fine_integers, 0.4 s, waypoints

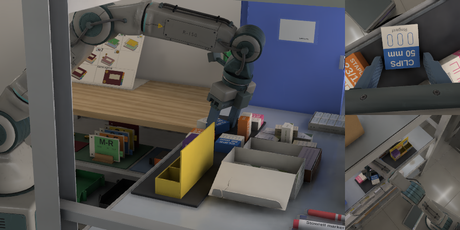R 614 -8 23, -24 20 -95, 63 78 0, 66. Base. Camera 663 -1321 498, -12 94 -33, 99 13 2
61353,-834,2315,-9457,-26792,-1566,6578,0,0,0

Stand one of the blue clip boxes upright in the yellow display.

61363,-827,2304,-9462,-26793,-1565,5978,-4,0,0
